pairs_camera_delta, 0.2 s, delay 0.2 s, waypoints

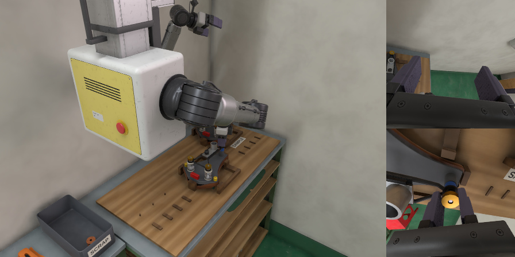R 148 69 1491, 1 86 51, 22 -50 84, 27. L 88 -460 1332, 84 13 53, 54 -8 -84, 94. Base. Camera 972, -1 -86 -51

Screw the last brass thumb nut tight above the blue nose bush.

R: position x=+0 y=+1 z=+1 rotation rx=-0.1 ry=+25.0 rz=+14.7 grip=-5 | L: position x=+0 y=+0 z=+0 rotation rx=+0.1 ry=-0.2 rz=+0.3 | base forward=+0 left=+0 turn_left=+0.0
